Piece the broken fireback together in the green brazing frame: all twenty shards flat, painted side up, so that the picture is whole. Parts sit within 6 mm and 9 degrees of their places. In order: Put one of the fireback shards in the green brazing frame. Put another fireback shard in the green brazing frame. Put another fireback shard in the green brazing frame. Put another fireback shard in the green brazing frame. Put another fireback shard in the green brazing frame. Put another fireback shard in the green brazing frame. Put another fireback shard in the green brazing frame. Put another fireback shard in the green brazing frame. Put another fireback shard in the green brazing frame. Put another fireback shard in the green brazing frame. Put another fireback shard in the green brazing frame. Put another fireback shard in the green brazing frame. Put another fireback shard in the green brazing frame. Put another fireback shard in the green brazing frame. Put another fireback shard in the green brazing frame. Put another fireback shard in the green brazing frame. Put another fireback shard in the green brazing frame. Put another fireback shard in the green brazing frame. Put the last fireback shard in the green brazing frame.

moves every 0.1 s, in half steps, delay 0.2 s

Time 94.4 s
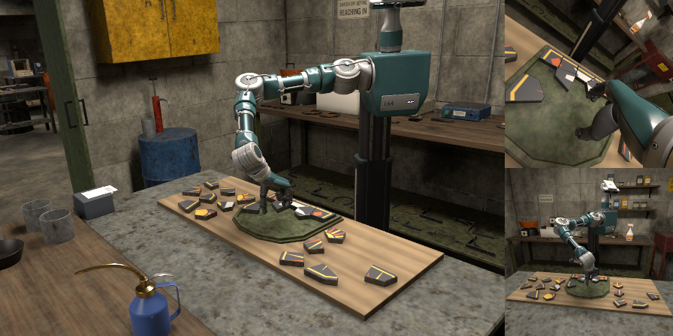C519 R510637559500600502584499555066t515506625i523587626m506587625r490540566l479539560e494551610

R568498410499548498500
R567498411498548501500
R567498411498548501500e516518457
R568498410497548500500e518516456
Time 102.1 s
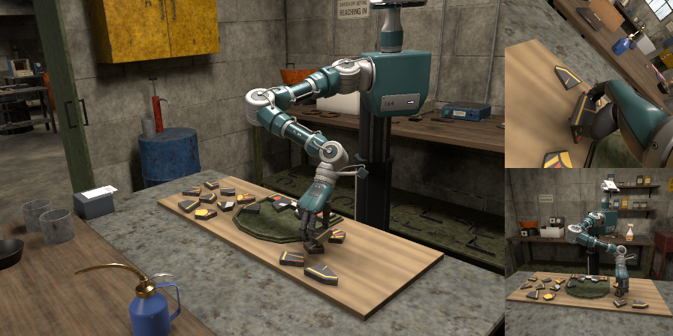C519 R535637511500600500430500429056t515512625i523583626m506581625r490542556l478542551e502561588

R469496536500540500500
R469496536500542500500
R469496536502540499500
R469496536502540499500
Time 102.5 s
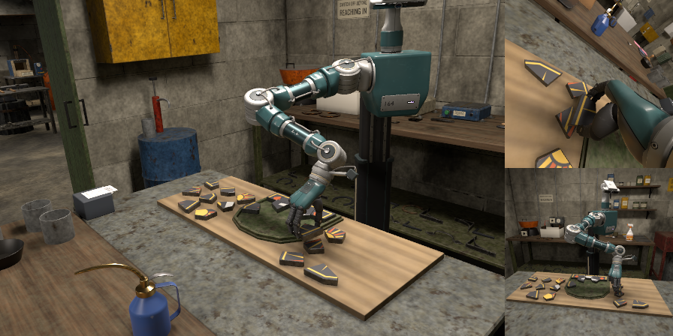C519 R529637518500600500413500451056t515512625i523583626m506581625r490542556l478542551e501561590

R468496538501540502500
R468498538501542502500e496492505
R468498538500542500500
R469496536500540500500
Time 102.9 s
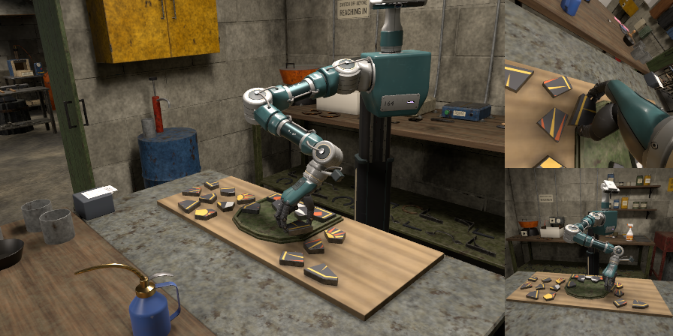C519 R522637525500600501403500477056t515512625i523583626m506581625r490542556l478542551e501561592

R469498536500540500500
R469500536500540500500
R468502535500540500500
R469504536503540500500
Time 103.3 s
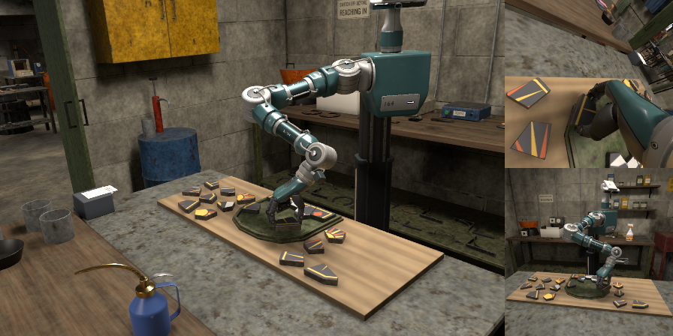C519 R516638532500600501400500505056t515512625i523583626m506581625r490542556l478542551e500559594

R469508536500540500500
R473512531500538500500
R478516528500536500500
R487516519501528502500
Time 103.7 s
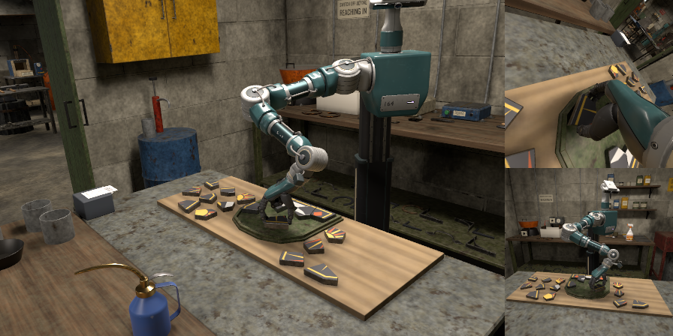C519 R509639538500600501406500533056t515512625i523583626m506581625r490542556l478542551e499559597

R494514509501518502500
R501508504500510500500
hold
hold
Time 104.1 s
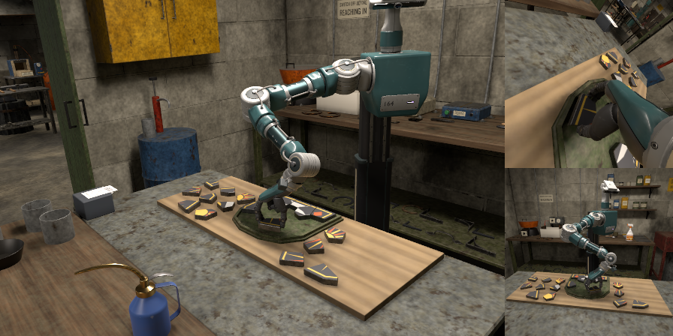C519 R505643542500600501414499551056t515512625i523583626m506581625r490542556l478542551e499560597

hold
hold
R503498500500498500500
R502502499500496500500
R503506500
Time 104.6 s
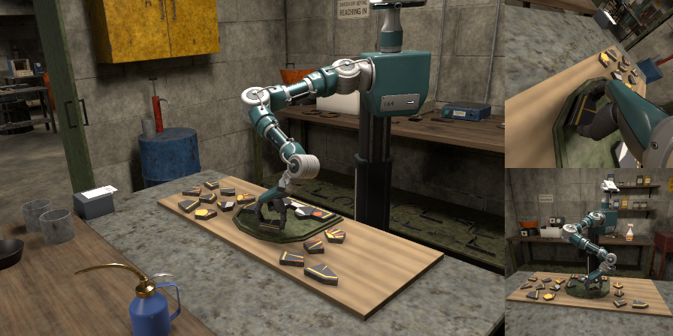C519 R506644542500600501415500553056t515512625i523583626m506581625r490542556l478542551e499561596

R501506502
R500506500
R499506498
R500506500
